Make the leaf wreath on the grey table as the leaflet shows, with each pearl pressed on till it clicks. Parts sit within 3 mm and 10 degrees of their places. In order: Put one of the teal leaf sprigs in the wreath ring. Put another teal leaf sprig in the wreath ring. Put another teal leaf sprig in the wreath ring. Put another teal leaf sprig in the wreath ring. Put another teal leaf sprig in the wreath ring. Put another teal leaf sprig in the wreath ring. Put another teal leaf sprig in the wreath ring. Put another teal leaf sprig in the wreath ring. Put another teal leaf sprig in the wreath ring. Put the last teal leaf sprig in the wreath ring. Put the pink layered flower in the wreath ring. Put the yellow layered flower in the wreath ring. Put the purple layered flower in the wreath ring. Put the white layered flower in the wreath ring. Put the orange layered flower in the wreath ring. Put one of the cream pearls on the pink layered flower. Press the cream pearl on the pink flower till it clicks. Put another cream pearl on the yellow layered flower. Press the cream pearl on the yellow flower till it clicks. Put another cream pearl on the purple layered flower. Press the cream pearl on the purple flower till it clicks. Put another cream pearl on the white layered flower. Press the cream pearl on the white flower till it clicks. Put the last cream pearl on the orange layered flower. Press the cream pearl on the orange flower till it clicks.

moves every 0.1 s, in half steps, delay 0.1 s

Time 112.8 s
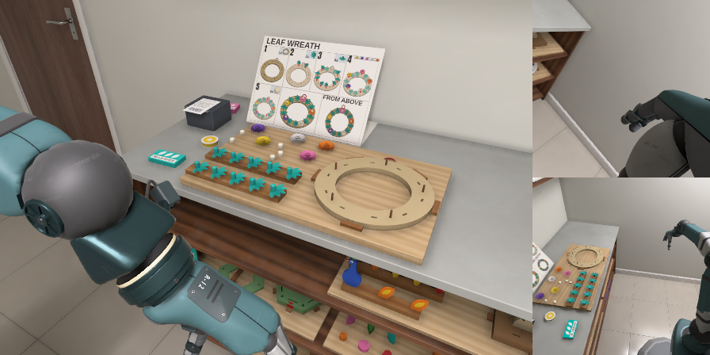C534 R487594307500600500594500465096t515488623i521606624m504606625e376534344

hold
Rm500498500
Ri498500500m500481499
Ri496500500m500456485
Ri495500500m501445462
Rm502458456
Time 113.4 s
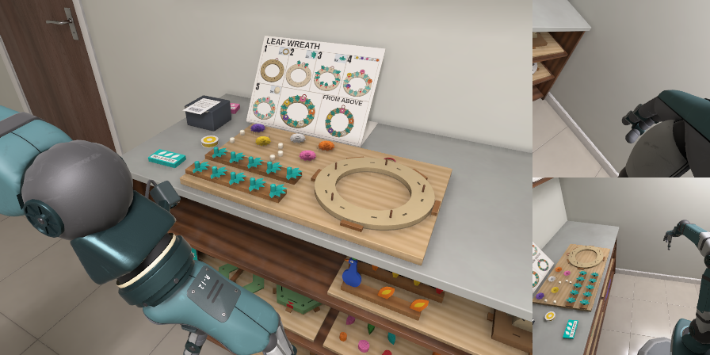C534 R487594307500600500594500465081t515488623i518606624m504562610e376534344

Ri498500500m502482468
hold
Rm500499493
hold
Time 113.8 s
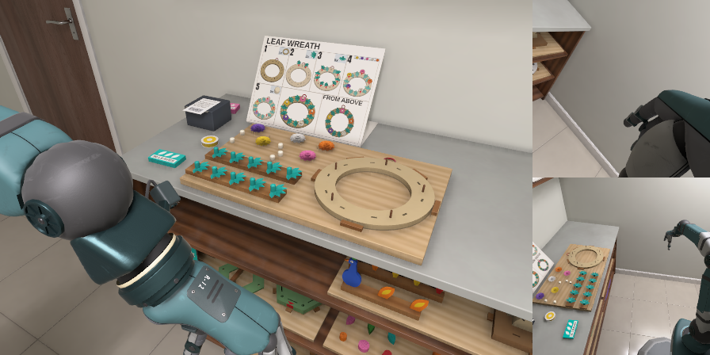C534 R487594307500600500594500465072t515488623i516605624m506544577e376534344

R500496500
R500488500m500500499e500488500
R500474500e500472500
R500462500e500460500
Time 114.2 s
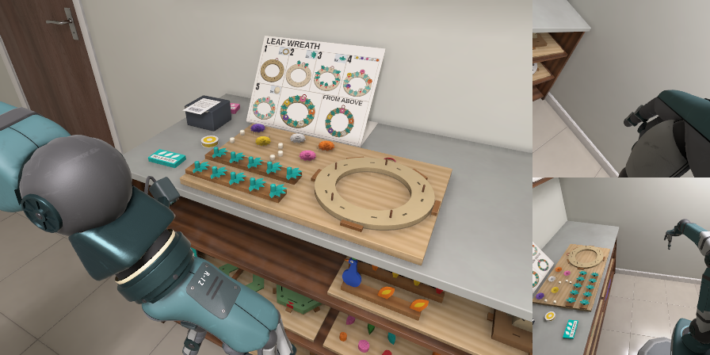C534 R487591307500600500594500465072t515488623i516605624m506544575e376531344

R500454500e500458500
R500448500e500458500
R500450500e500458500
R500456500e500458500
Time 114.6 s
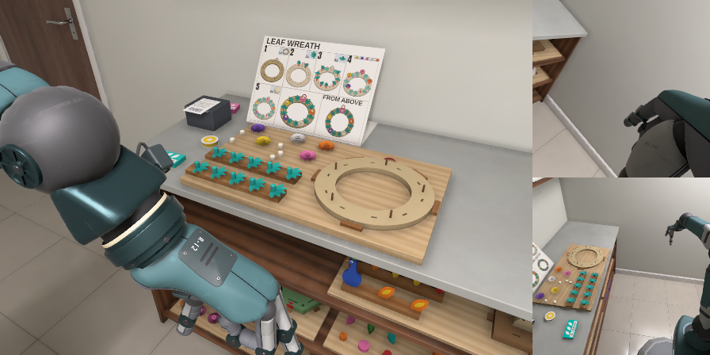C534 R487581307500600500594500465072t515488623i516605624m506544575e376522344

R500460500e500458500
R500458500e500458500
R500456500e500458500
R500456500e500458500
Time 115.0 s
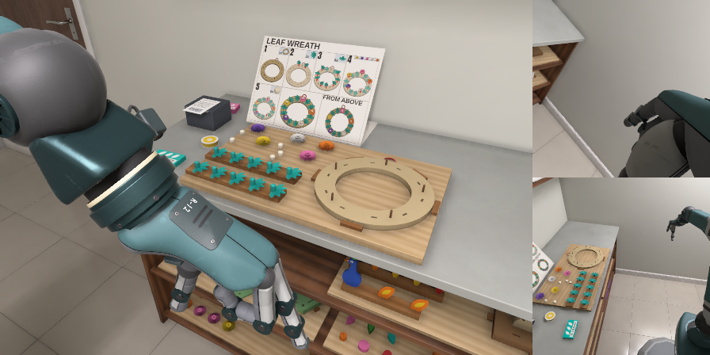C534 R487571307500600500594500465072t515488623i516605624m506544575e376513344

R500458500e500458500
R500460500e500458500
R500460500e500458500
R500460500e500458500
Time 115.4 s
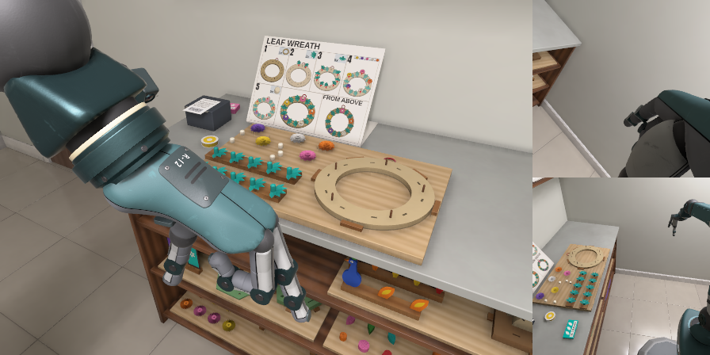C534 R487562307500600500594500465072t515488623i516605624m506544575e376504344

R500458500e500458500
R500458500e500458500
R500466500e500458500
R500478500e500464500
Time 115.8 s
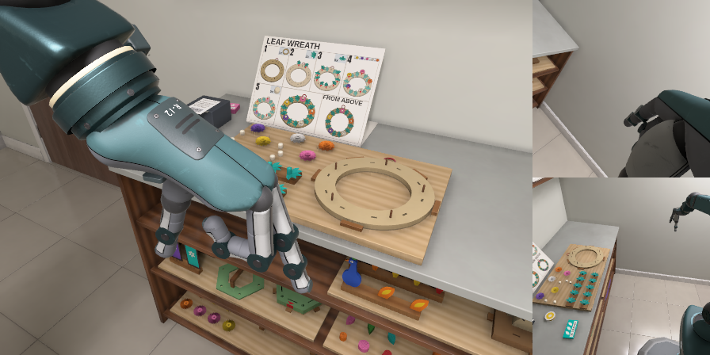C534 R487555307500600500594500465072t515488623i516605624m506544575e376495344

hold
hold
hold
hold
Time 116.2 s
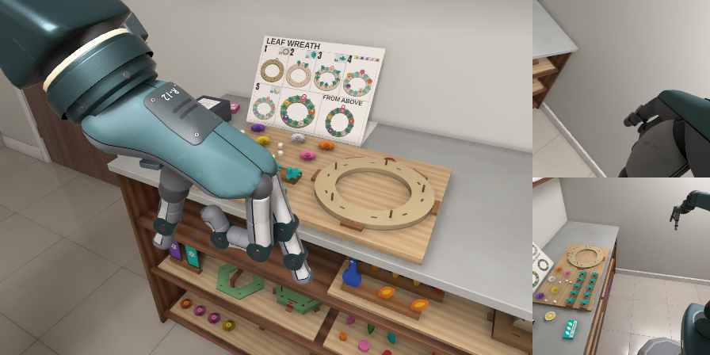C534 R487554307500600500594500465072t515488623i516605624m506544575e376493344

hold
R495504513501498502500t500505501i499495501
R491512529501494504500t500512501i499489501
R481522555502490509500t500513501i500487501
R472532578503484513500t500513500i500487500
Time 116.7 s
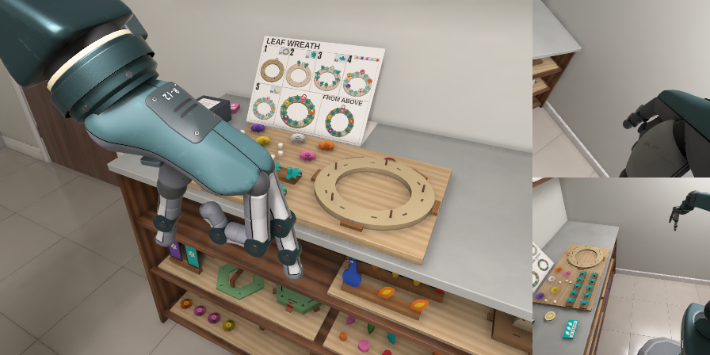C534 R486556311498600501594502467059t515496624i515597625m506544575e375492345

R462542600502480517500t500512500i500487500
R455548613502476519500t500513500i500487500
R450548618502474519500t500513500i500487500
R446548619502474519500t500511500i500488500
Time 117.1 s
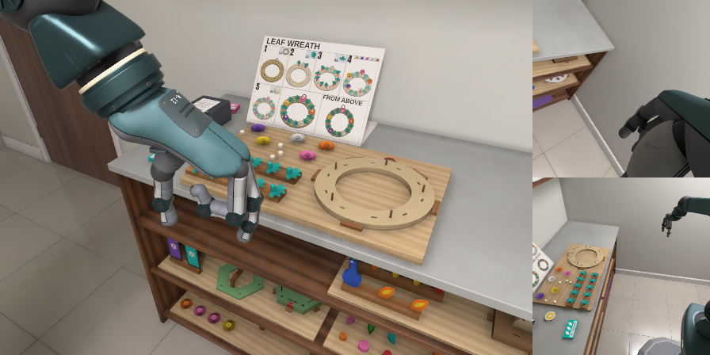C534 R477565332486599501597514482036t515511624i515581625m506544575e370489351

R443548620502474519500t500510500i500489500
R441546620500472516500t500509500i500495500
R438546619499470514500t500499500i500499500
R434544618499468514500t501506498i501491498m500500499
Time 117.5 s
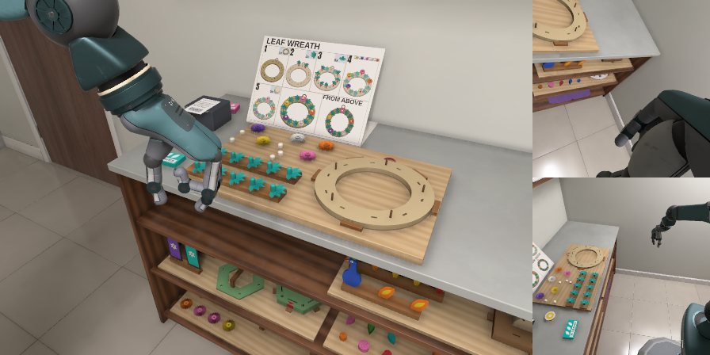C534 R462576358473596496596527505019t515523624i515570625m506543575e366488357

R430544617497468512500t500503500i500498500m501500500
R428544617497466512500t501510498i501491498m500500499
R424542616498464510500t501520495i502483495m500500497
R422542615498464508500t500502500i500498500m499500500
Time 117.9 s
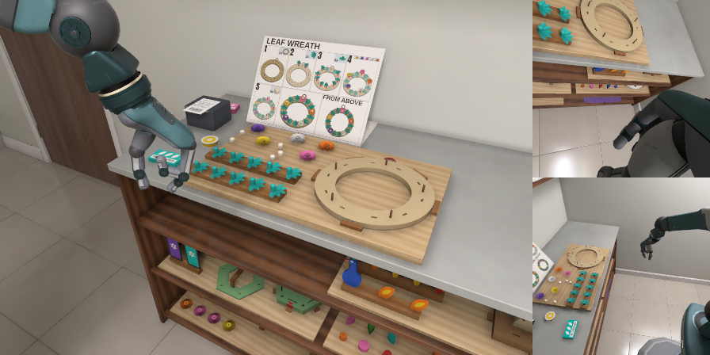C534 R447586381468594486589535528004t516532622i517559623m506543573e362487361

R420542615497462505500t499493502i499509502m500500501
R416542614497460503500
R414540614498458500500
R410538613500458498500
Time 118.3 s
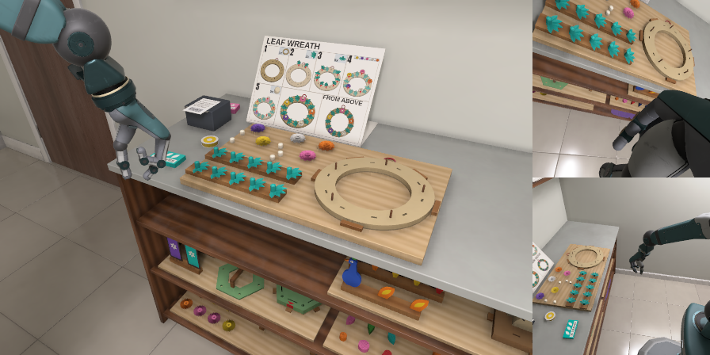C534 R433593400470592476579538549013t515527624i516567625m506543574e359486366

R408536612500458498500
R406536612501456496500
R402534611503456495500
R401532608506456493500
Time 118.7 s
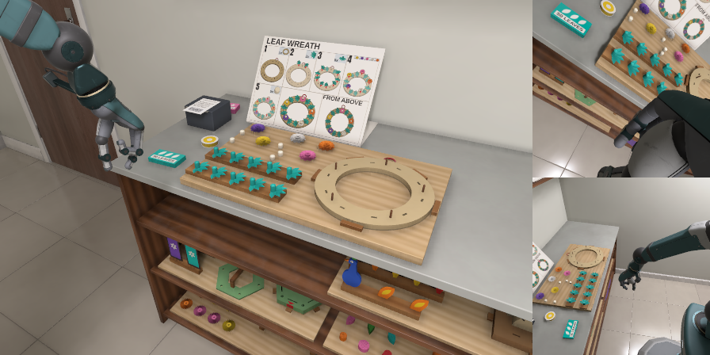C534 R415601422481593468560536571015t515526624i516568625m506543574e356487372

R398530606508456492500
R396528601510456492500
R401522592510462492500
R410518578510468494500
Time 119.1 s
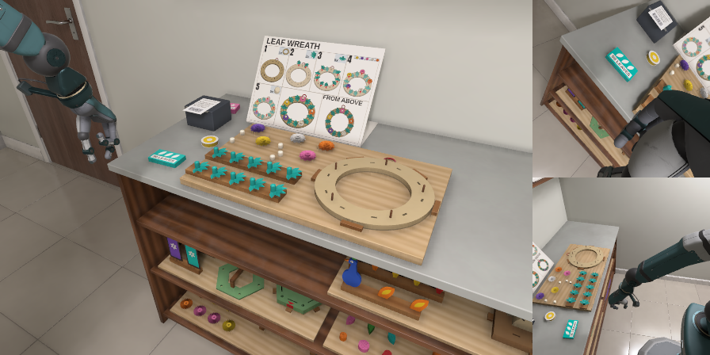C534 R396607442497595469536530588015t515525624i516568625m506543574e354488379

R432512556509476496500
R455506535507486497500
R475502519504494499500
hold
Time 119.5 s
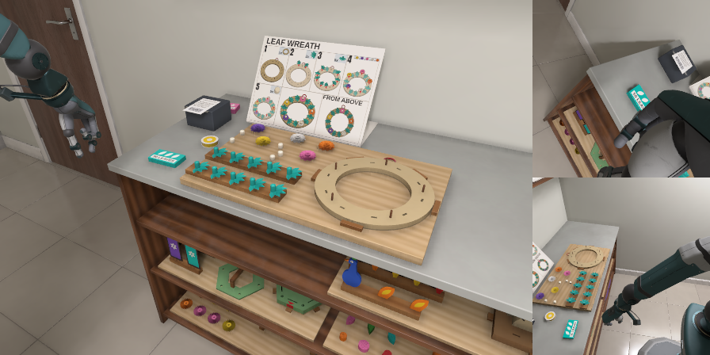C534 R385610452505596473523525594015t515525624i516568625m506543574e352488382

hold
hold
hold
hold
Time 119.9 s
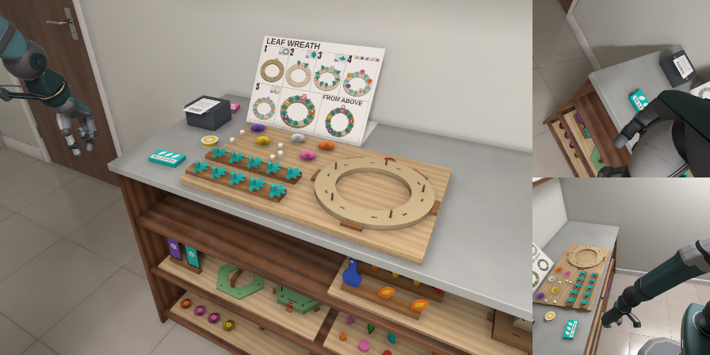C534 R384610452505596474523524594015t515525624i516568625m506543574e352488382

B500500498
B500500492
B500500482
B500500472
R502500500 B500500463
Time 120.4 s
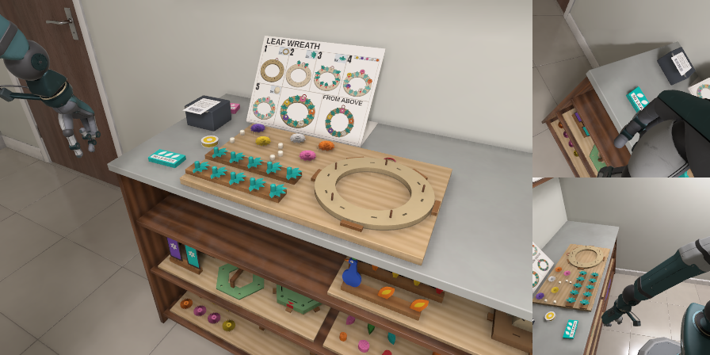C534 R389610450503596474527524593015t515525624i516568625m506543574e353488381

B500500455
B500500447
R500500498 B500500440
B500500434
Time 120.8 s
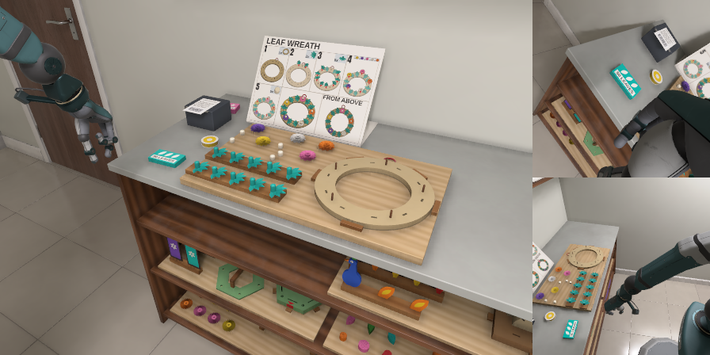C534 R402610441500596474539524589015t515525624i516568625m506543574e359488377

B500500429
R502500500 B500500424
B500500420
B500500417
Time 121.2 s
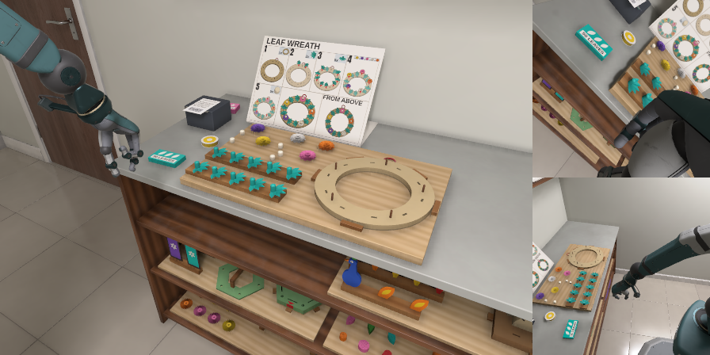C534 R421610424495596474557524579015t515525624i516568625m506543574e365488370

B500500416
B500500417
B500500417
B500500419
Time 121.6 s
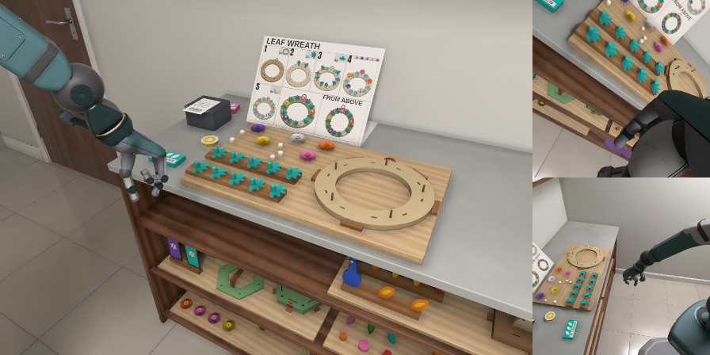C534 R438610396488596477576524560015t515525624i516568625m506543574e370488361

B500500422
B500500426
B500500431
B500500438
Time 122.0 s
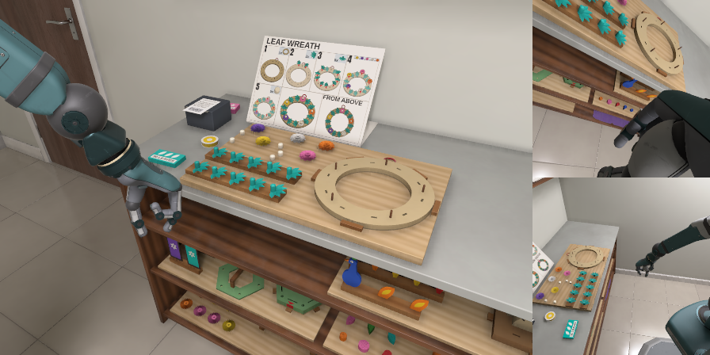C534 R447610371483596480588524542015t515525624i516568625m506543574e372488352

B500500444
B500500452
B500500460
R499500501 B500500469
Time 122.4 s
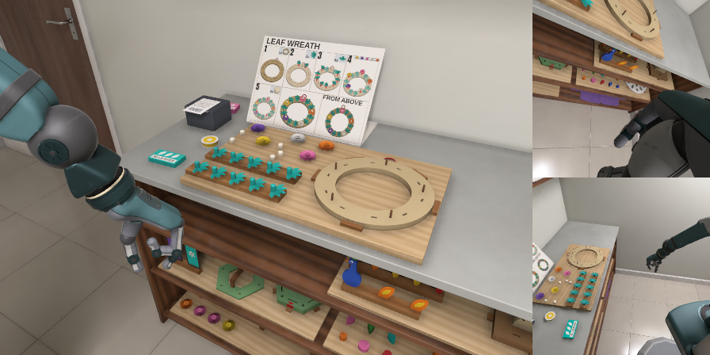C534 R449610355480596483592524530015t515525624i516568625m506543574e372488345

B500500477
B500500487
B501500495
B507500498
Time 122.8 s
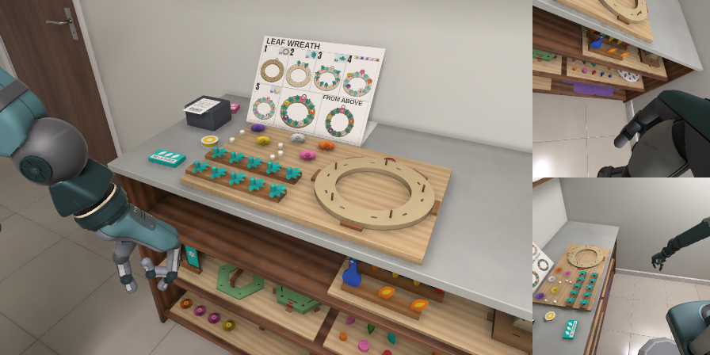C534 R449610348479596484594524524015t515525624i516568625m506543574e372488343

R502500501 B517500497
B528500494
B538500491
R501500498 B546500488
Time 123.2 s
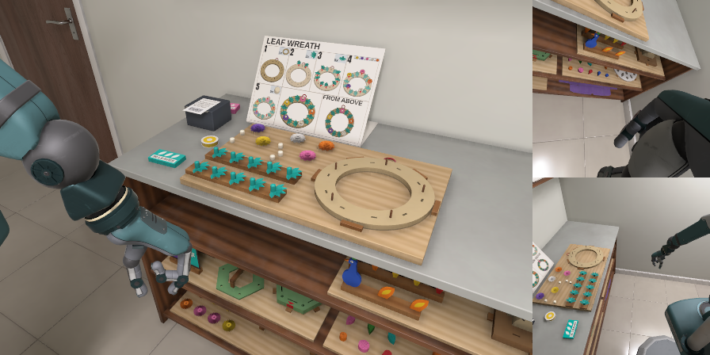C534 R460610344479597484594524523015t515525624i516568625m506543574e383488340

B554499486
B560499484
B565499485
B568499484
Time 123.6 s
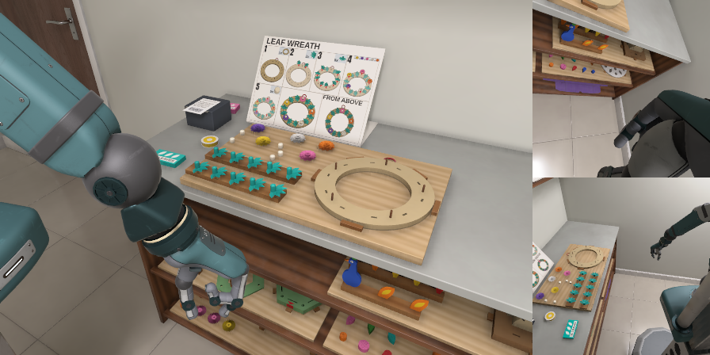C534 R483610331478596485595524518015t515525624i516568625m506543574e406488331

B569499483
B570499483
B568499483
B565499483
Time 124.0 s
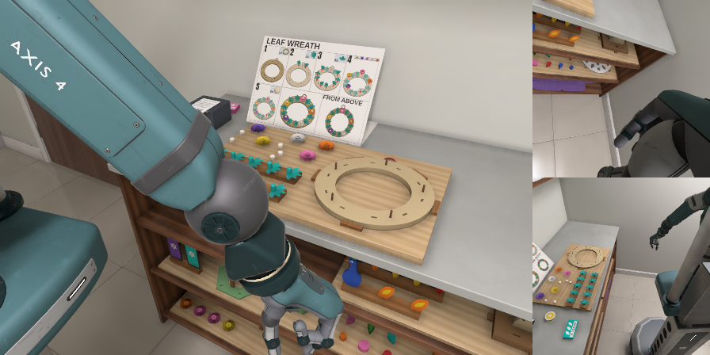C534 R507610318478596486596524514015t515525624i516568625m506543574e434488320

B560499485
B554499487
B546499489
B538500491
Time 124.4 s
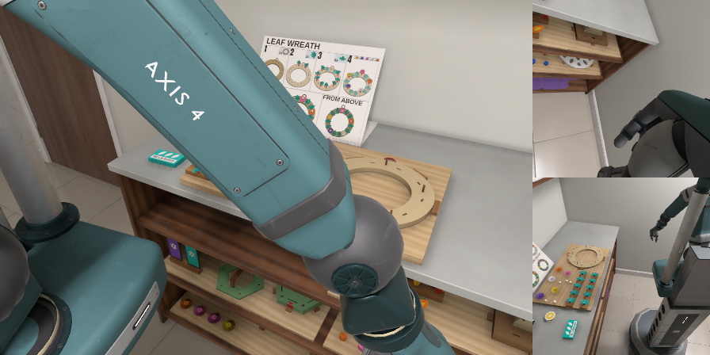C534 R530610304477596487596524510015t515525624i516568625m506543574e455488310

B529500494
B519500495
hold
B502500503
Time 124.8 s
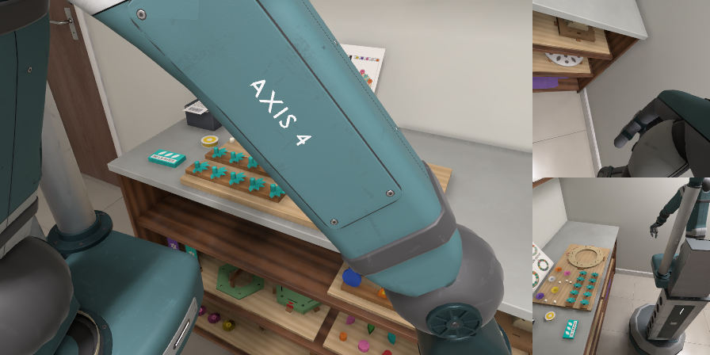C534 R540610297477596488597524508015t515525624i516568625m506543574e463488306

B502500510
B505500518
B506500526
B508500533
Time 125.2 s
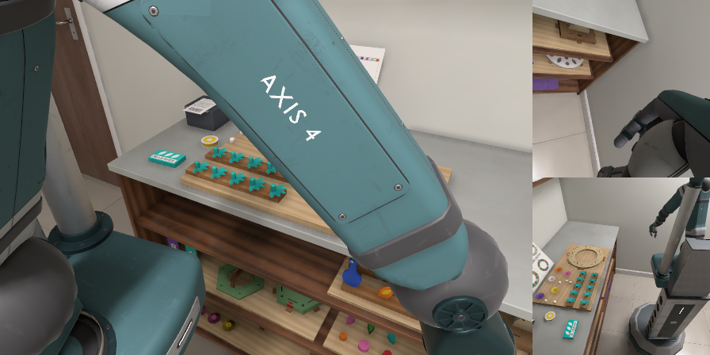C534 R542610302477596486596524513015t515525624i516568625m506543574e465488307

R499500502 B510500540
B512500547
R502500501 B514501553
B515501559
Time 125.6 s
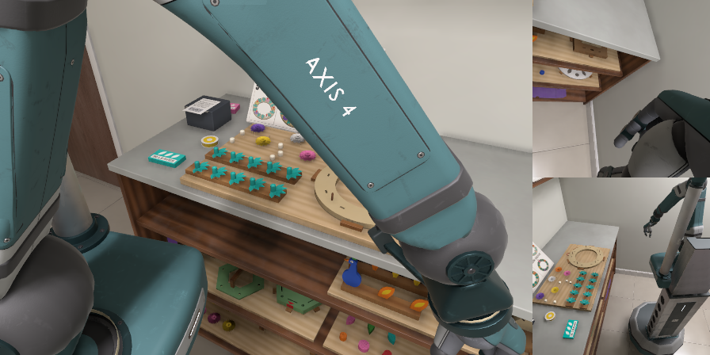C534 R547610314479596484594524523015t515525624i516568625m506543574e471488311

B517501564
B518501569
B519501574
B520501578
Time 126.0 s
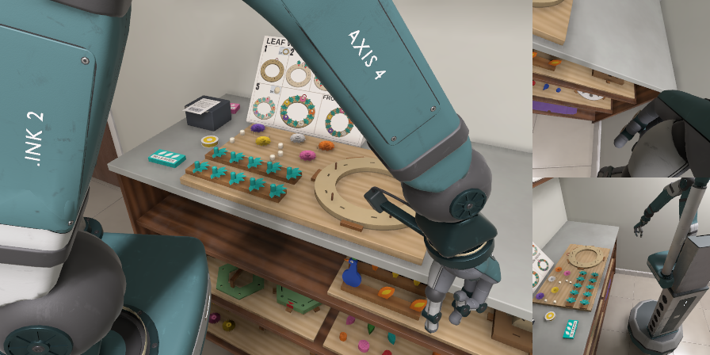C534 R551610337483596480588524541015t515525624i516568625m506543574e477488319

R498500501500498500500 B521501581
B522502583
B522502585
B522502586
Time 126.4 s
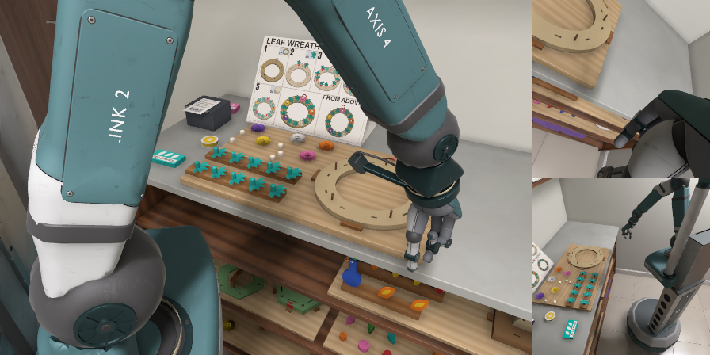C534 R551610365488596476575524562015t515525624i516568625m506543574e484488330

B522502585
B522502585
B522502584
B522502583
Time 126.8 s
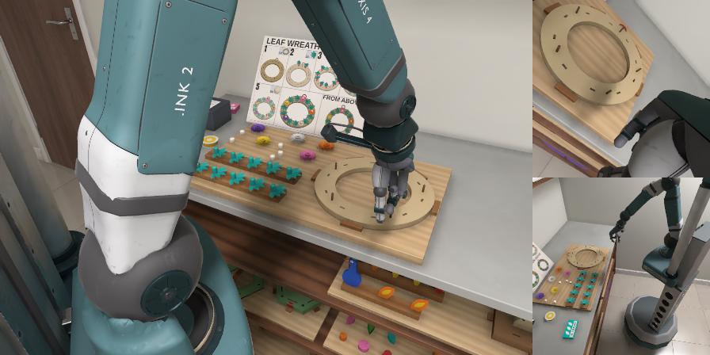C534 R543610393494596474557524578015t515525624i516568625m506543574e487488342

B521502580
B520502577
B519501573
B518501569
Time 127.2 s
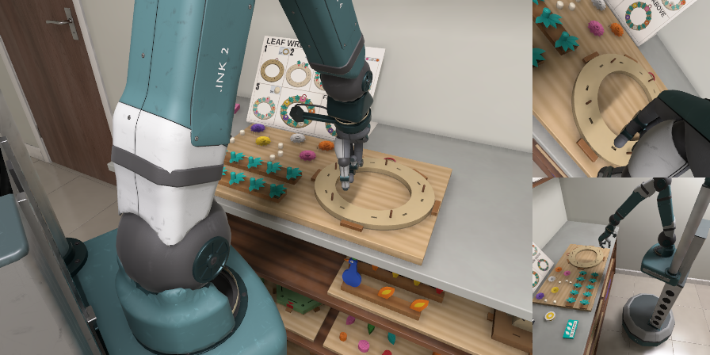C534 R530610417501596474537524590015t515525624i516568625m506543574e487488354

B517501565
B516501559
B514501553
B512501547
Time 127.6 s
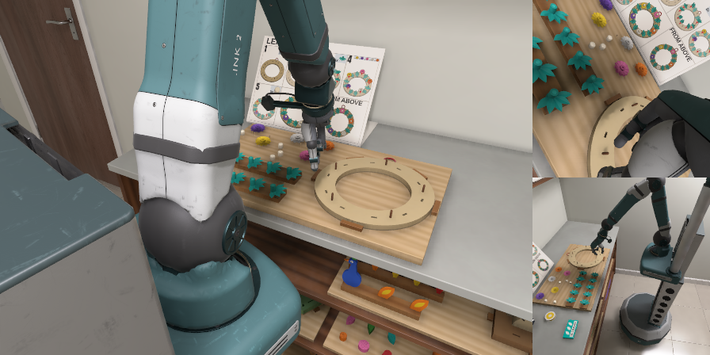C534 R516610433506596474520524595015t515525624i516568625m506543574e486488363

B510501540
R500500500 B508501532
B506501525
B505501518
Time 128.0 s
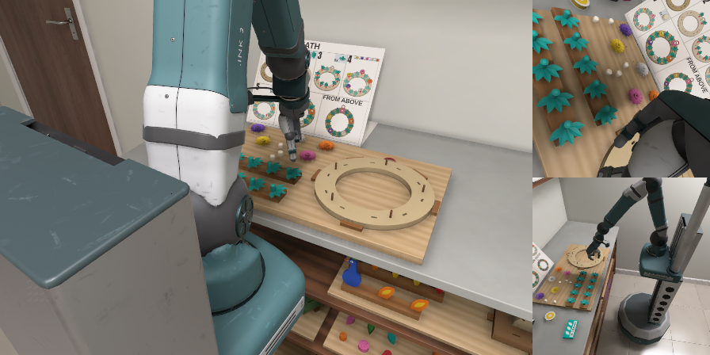C534 R506610442508596475509524597015t515525624i516568625m506543574e484488368

R501500498500502500500 B503501511
R503500499
hold
hold
